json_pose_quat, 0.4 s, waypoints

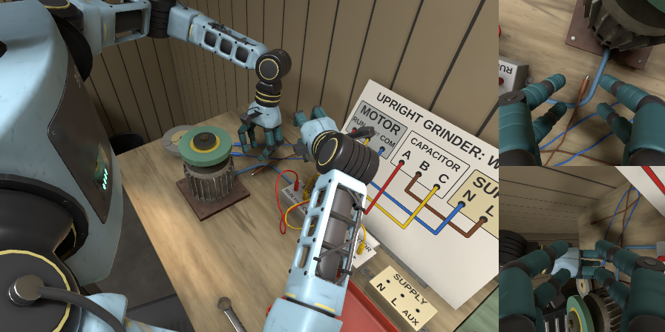R 494 106 1030, 21 86 -46, 8 -48 -87, 27, tips 19 -22 131, 19 22 131, -19 22 131, -19 -21 131. L 422 217 900, -22 -14 -97, -54 84 0, 34, tips 19 26 131, 19 -25 131, -19 -26 131, -19 25 131. Base. Camera 216 -342 1453, 22 66 -72, 95 -33 -2
{"right": {"position": [0.494, 0.106, 1.030], "rotation": [0.508, -0.854, 0.016, -0.111], "gripper": 0.027, "thumb": [0.019, -0.022, 0.131], "index": [0.019, 0.022, 0.131], "middle": [-0.019, 0.022, 0.131], "ring": [-0.019, -0.021, 0.131]}, "left": {"position": [0.422, 0.217, 0.900], "rotation": [0.126, 0.276, -0.952, 0.035], "gripper": 0.034, "thumb": [0.019, 0.026, 0.131], "index": [0.019, -0.025, 0.131], "middle": [-0.019, -0.026, 0.131], "ring": [-0.019, 0.025, 0.131]}, "base": [0.000, 0.000, 0.000]}

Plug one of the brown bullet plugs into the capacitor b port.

{"left": {"position": [0.418, 0.213, 0.857], "rotation": [0.117, 0.336, -0.933, 0.043], "gripper": 0.017, "thumb": [0.019, 0.017, 0.131], "index": [0.019, -0.015, 0.131], "middle": [-0.019, -0.016, 0.131], "ring": [-0.019, 0.016, 0.131]}}
